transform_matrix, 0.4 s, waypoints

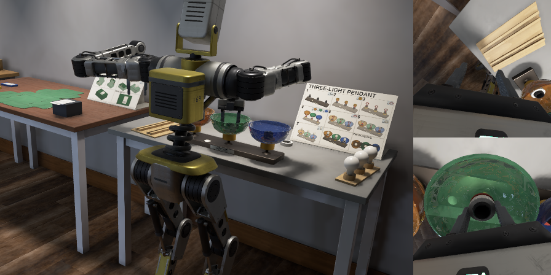R 332 2 110, 0 0 -100, 39 -92 0, 54. L 250 469 197, 0 0 -100, 60 -80 0, 66. Base. Camera -1179 -831 599, 81 51 -30, 54 -84 5
right matrix: 0.920 0.391 0.004 0.332 0.391 -0.920 -0.002 0.002 0.003 0.003 -1.000 0.110; gripper: 0.054
left matrix: 0.802 0.598 -0.003 0.250 0.598 -0.802 -0.002 0.469 -0.004 0.000 -1.000 0.197; gripper: 0.066
base: 0.000 0.000 0.000

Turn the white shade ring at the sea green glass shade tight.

right matrix: 0.872 -0.489 0.001 0.333 -0.489 -0.872 -0.005 0.002 0.003 0.004 -1.000 0.110; gripper: 0.047
left matrix: 0.802 0.598 -0.004 0.250 0.598 -0.802 -0.002 0.469 -0.004 -0.001 -1.000 0.197
